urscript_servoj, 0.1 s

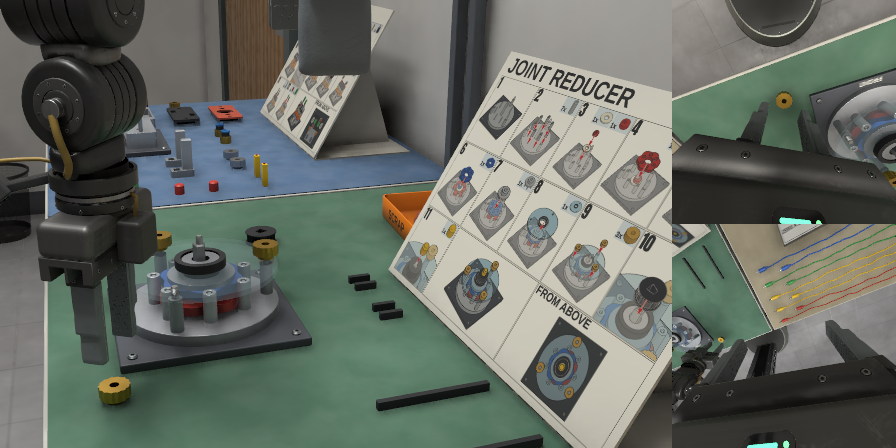R joints 143 32 -131 90 -84 42 134, 517 -351 370, 0 0 -100, 0 -100 0, 110. L joints 101 -3 -110 114 -67 2 4, 382 2 65, 0 0 -100, 37 93 0, 41. Torso joints 746. Base. Camera 481 -652 398, 14 93 -34, 99 -15 1
servoj([2.4926, 0.5672, -2.2900, 1.5747, -1.4646, 0.7366, 2.3351]) # right
rq_move(0) # right
servoj([1.7550, -0.0531, -1.9160, 1.9884, -1.1724, 0.0294, 0.0632]) # left
rq_move(159) # left
set_torso([0.746])
set_base([0.000, 0.000, 0.0000])

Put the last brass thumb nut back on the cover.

servoj([2.4935, 0.5694, -2.2898, 1.5769, -1.4645, 0.7360, 2.3356]) # right
servoj([1.7076, -0.0633, -1.9476, 1.9648, -1.1620, -0.0199, 0.0507]) # left
